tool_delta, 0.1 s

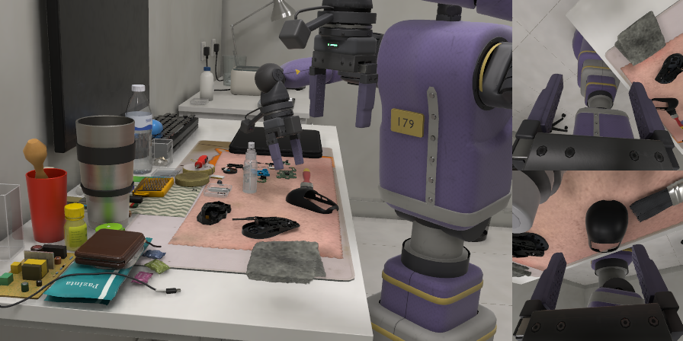R 81 304 1162, 26 93 -25, 59 5 81, 68. L 109 119 708, 0 100 0, -63 0 77, 68. Camera 1145, 1 27 96, 100 -4 0

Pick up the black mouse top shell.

R499512519500496513500 L500500500500500500500
